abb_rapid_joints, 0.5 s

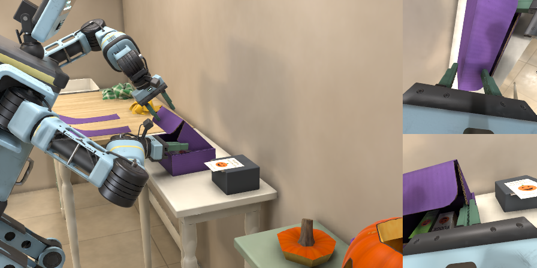R joints 85 43 -85 127 -27 -82 89, 555 -147 96, 99 3 -12, 3 -100 0, 2. L joints 146 12 -106 104 79 -75 5, 540 1 177, 52 1 -85, -85 -2 -52, 54. Torso joints 345. Base. Camera 88 -1473 584, 35 88 -30, 93 -38 -2
T_ROB_R: MoveAbsJ [84.7,42.6,-85.4,127.1,-26.7,-81.8,89.2], vmax, fine, tool0;
T_ROB_R: g_MoveTo 1.7;
T_ROB_L: MoveAbsJ [145.9,12.1,-106.5,103.9,78.9,-75.2,5.4], vmax, fine, tool0;
T_ROB_L: g_MoveTo 54.2;
Set_torso [344.6];
Set_base [0.0,0.0,0.0];

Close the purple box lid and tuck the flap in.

T_ROB_R: MoveAbsJ [84.8,42.5,-85.3,127.1,-26.0,-81.9,89.0], vmax, fine, tool0;
T_ROB_R: g_MoveTo 0.2;
T_ROB_L: MoveAbsJ [144.1,10.9,-111.2,105.6,64.8,-73.2,13.1], vmax, fine, tool0;
T_ROB_L: g_MoveTo 19.8;
Set_base [-0.1,-0.1,0.0];
